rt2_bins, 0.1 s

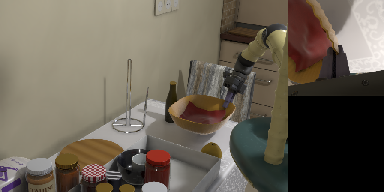R 640 -49 108, -23 43 -87, 39 -78 -49, 3. Camera -832 688 798, 90 -22 -38, -22 -97 4

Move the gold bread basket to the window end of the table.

0 128 126 119 128 128 128 255
